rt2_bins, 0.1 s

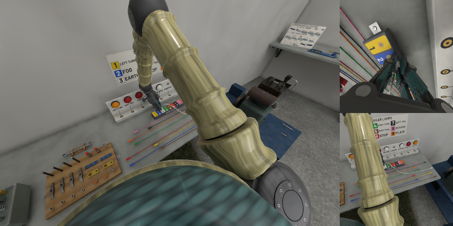R 749 -239 61, -18 -30 -94, 85 -53 0, 11. Base. Head -26 49. Camera 117 -34 746, 59 -29 -75, -44 -90 0

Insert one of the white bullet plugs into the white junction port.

0 128 128 128 128 128 128 254 128 128 128 128 128
